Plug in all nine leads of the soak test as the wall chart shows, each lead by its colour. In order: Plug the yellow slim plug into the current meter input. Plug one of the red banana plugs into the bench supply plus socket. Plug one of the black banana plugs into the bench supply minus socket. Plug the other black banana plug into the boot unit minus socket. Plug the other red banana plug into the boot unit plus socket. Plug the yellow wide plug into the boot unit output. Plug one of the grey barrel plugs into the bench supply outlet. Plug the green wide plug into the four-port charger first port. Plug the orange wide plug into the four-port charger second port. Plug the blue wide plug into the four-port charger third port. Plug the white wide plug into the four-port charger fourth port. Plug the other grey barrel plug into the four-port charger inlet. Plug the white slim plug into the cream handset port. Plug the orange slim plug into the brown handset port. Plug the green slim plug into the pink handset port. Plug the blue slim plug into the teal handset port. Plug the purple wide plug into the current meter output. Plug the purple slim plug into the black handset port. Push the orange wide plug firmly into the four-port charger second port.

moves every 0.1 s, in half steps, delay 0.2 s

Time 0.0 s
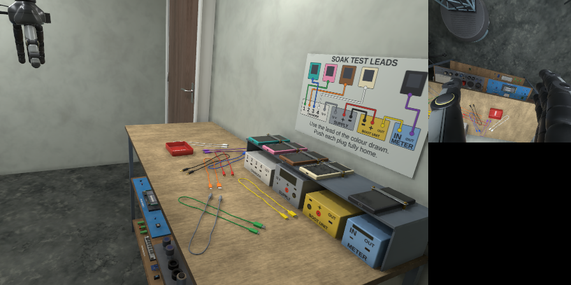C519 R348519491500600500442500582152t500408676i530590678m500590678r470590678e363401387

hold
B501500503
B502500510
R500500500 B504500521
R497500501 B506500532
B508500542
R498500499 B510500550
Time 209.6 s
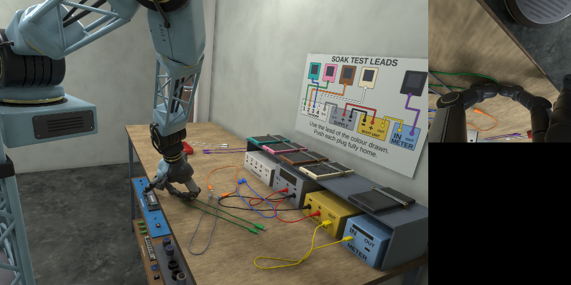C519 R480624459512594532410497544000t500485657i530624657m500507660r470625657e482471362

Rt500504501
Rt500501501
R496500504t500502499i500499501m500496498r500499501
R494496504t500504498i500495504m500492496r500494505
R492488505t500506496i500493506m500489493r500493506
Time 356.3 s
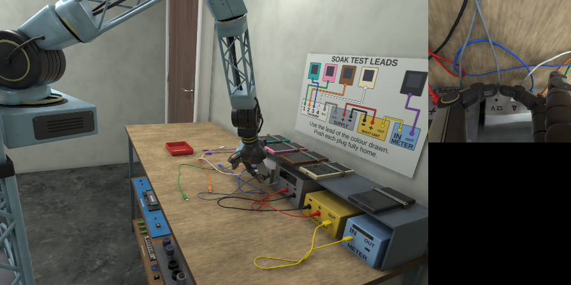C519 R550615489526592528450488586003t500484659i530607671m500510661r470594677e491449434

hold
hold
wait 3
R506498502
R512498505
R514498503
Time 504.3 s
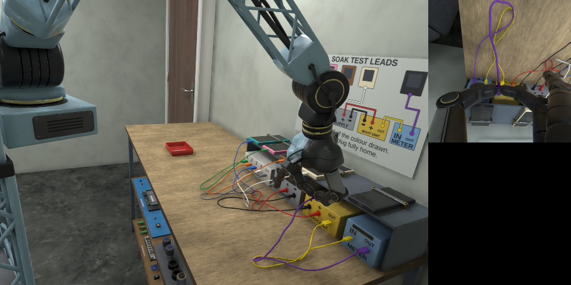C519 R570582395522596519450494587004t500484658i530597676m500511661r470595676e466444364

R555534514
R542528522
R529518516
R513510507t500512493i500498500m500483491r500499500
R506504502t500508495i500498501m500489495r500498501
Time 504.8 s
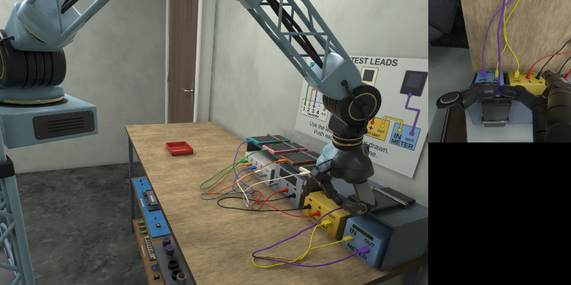C519 R588588397523596516458495591004t500484658i530597676m500511661r470595676e478455370

Rt500507496i500498501m500491496
hold
Ri500499500r500501500
hold
hold
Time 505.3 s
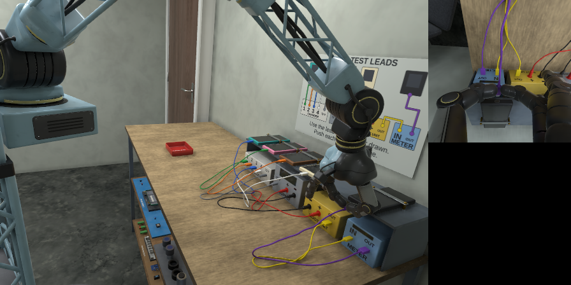C519 R590589398524596516458496591004t500484658i530594677m500512662r470593677e480457371

hold
hold
hold
R504496502502500502500
R510494503506500504500
R514494503508500505500
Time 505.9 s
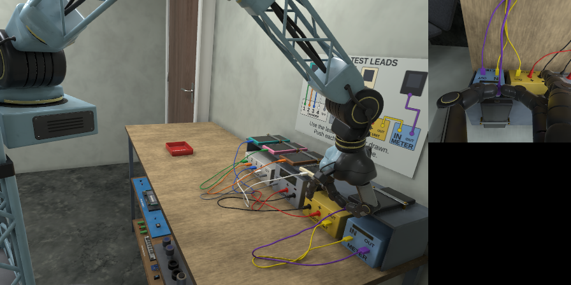C519 R590589398523596516458495591004t500484658i530594677m500512662r470595677e480457371

R514494503508500505500
R512496505
R510502505502500502500t500506496m500490494
R506504504
hold
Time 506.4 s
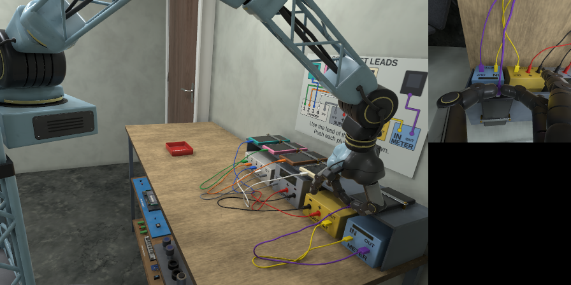C519 R593588399520596521458489590004t500484658i530594676m500512662r470595677e482462369

hold
hold
R500500500
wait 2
R502500500t500507496i500501500m500487492
R504502500
R504502502
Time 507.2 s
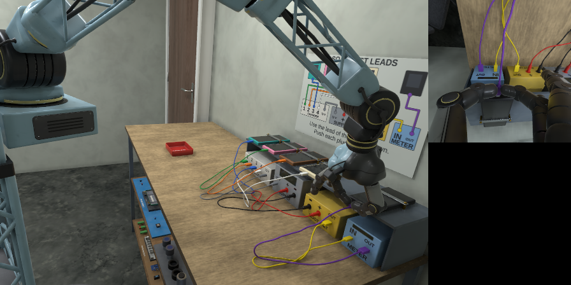C519 R594588399520596521458489590004t500484658i530594676m500512662r470595677e482462369

R504502502
R504502502
R504502502
R506500502t500509495m500484490
R508500505t500511493m500482488
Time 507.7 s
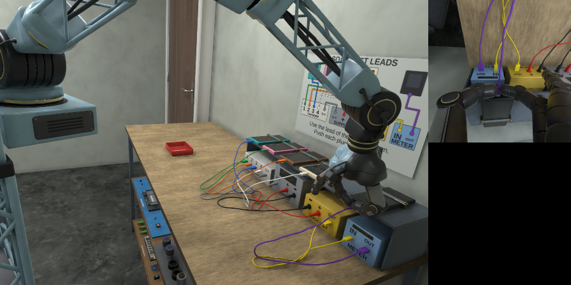C519 R595589399520596521458489590004t500484658i530595676m500512662r470595677e483463370

Rt500512492m500479486
Rt500513491m500477484
Rt500515490m500475482
Rm500474481
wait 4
R506498502
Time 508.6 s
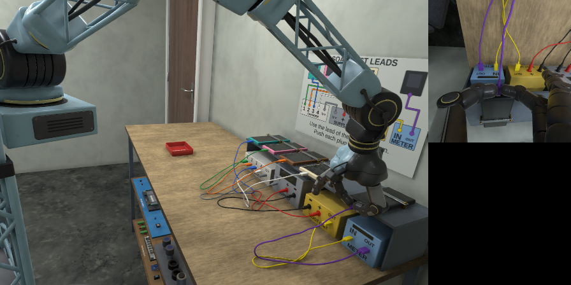C519 R595589400520596521458489590004t500484658i530595676m500512662r470595677e483464370

R506496502500500502500
hold
R508498503498500502500
R510498505
R510498505500500500500
hold
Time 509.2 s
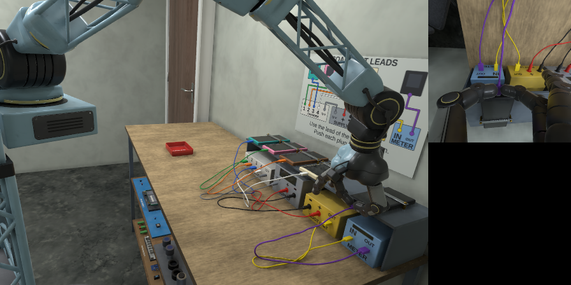C519 R595589400518596520458489590004t500484658i530595676m500512662r470595677e484464371

hold
R504498504
R502498506
hold
R501498508
hold
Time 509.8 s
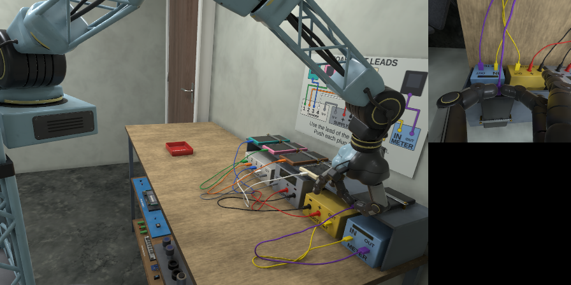C519 R596589400518596520458489590004t500484658i530595676m500512662r470595677e484464371

hold
R502500506t500508495m500486491
R500500504t500501500m500499500
R500498502t500499500m500501500
R498498498
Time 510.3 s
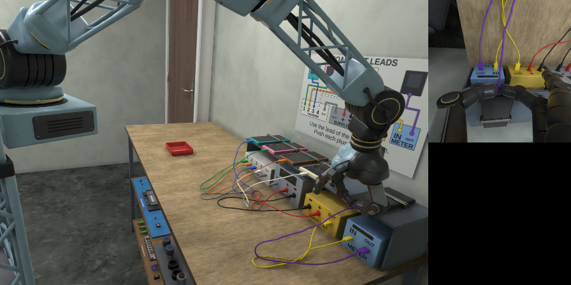C519 R596589400518596520459489590004t500484658i530595676m500511662r470595677e484464372

R492502495504498498500t500498500m500502500
R485504493508498497500t500497500i500504498m500503500r500504498
R485508493510498495500t500495500i500513493m500507499r500514493
R490508497508498495500t500492500i500517490m500509499r500517491
R494506500t500494500i500516490m500507499r500516490
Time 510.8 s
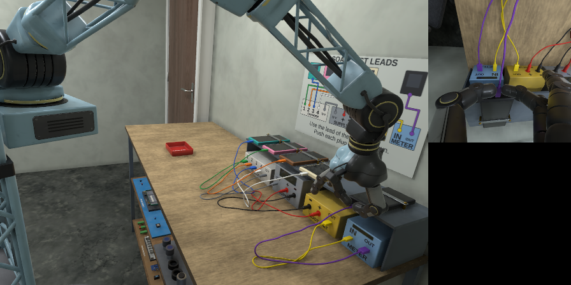C519 R594589399519595524457487589009t500482658i530597675m500514662r470597676e483464369

R498502500502500498500t500497500i500516489r500512491
R500498500i500512491r500511492
Ri500508493r500509492
Rr500506495
Ri500505496r500504497
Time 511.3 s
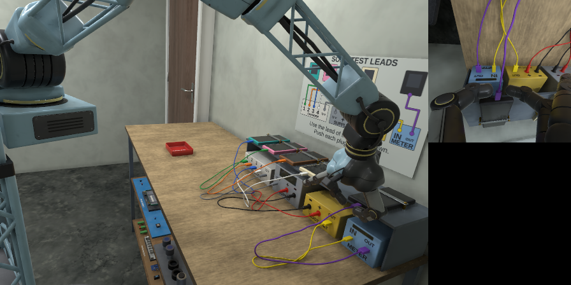C519 R593590399522594527457485589023t500476658i530622660m500522661r470620661e480465364

Ri500505496
hold
Ri500502498
hold
hold
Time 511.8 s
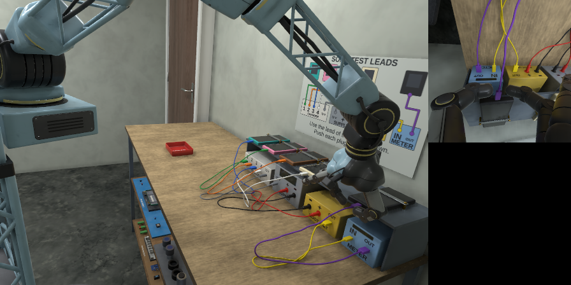C519 R593590399522594527457485589023t500476658i530624657m500522661r470625657e480465364

R500502502t500504500m500496500
R502504502t500505500m500494500
R502504502t500505500
Rt500504500m500494500
R500502500t500503500m500494500
Rt500503500m500494500
Rt500504499m500494499
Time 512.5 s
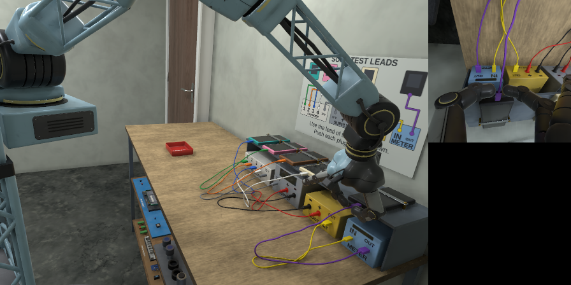C519 R593591399522594527457485589010t500481658i530625657m500515661r470625657e481466365

R500498502t500504499m500494499
R502498502500500502500t500504500
R504498500t500501499m500497499
R506498500t500504498i500495504m500493496r500497503
R506498504t500507496i500493506m500488493r500493506
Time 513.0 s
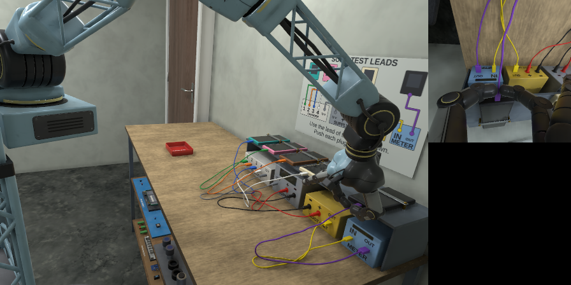C519 R594591399521594527457484589001t500485659i530625657m500509661r470625657e481466365

R507500507i500493506m500488493r500492507
R509500507t500507496i500492506r500492506
R511500507i500492506r500492506
R511498507i500492506r500492506
R511500507i500492505r500492505
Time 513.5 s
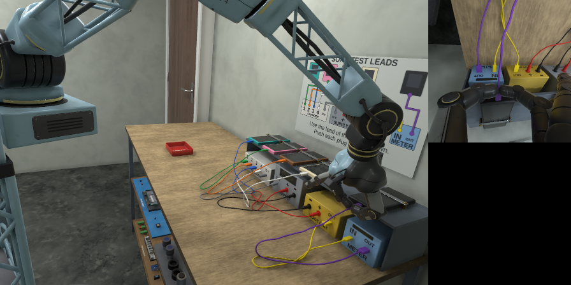C519 R594591399521594527457484589000t500485657i530615665m500508660r470615665e482467365

R511500507i500492505r500494504
Ri500493504
Ri500493504r500496502
hold
R510498505t500501499i500504498m500497497r500503498
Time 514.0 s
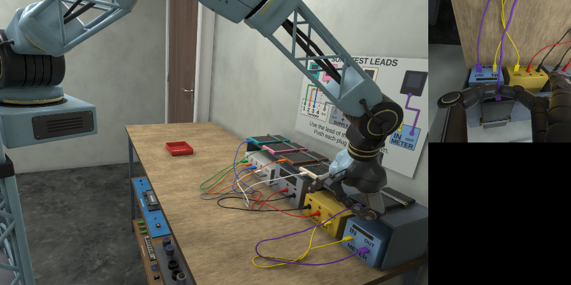C519 R594591399521594527457484589000t500486657i530604672m500508659r470607671e482467365

R506498502t500490501i500515491m500511500r500514490
R504498502t500483501i500516489m500521501r500516489
R500500500t500482501i500512492m500522501r500515489
R496500498t500488501i500505496r500510492
R494496498t500495500i500505496m500505500
